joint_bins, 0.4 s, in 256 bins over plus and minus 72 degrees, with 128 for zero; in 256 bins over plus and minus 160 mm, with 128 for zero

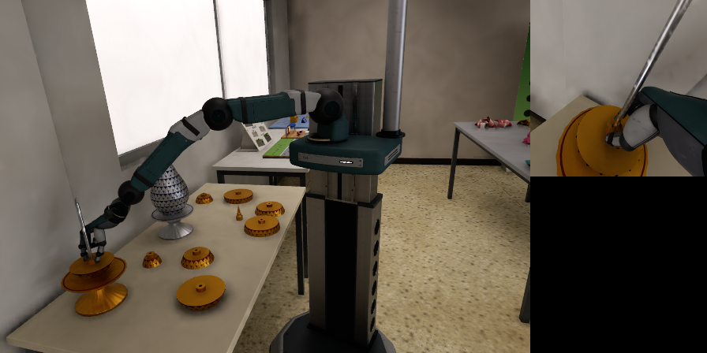R joints 45 82 50 4 33, 628 -526 155, 36 10 -93, 33 -94 2, 14, tips 14 27 124, 15 66 126, 7 45 64. Torso joints 783. Base. Camera 1049 441 677, -78 -55 -31, -56 83 -6

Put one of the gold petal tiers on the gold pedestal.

128 131 125 128 128 31 127 123 129 127 134 129 128 128 128 128 128 128 128
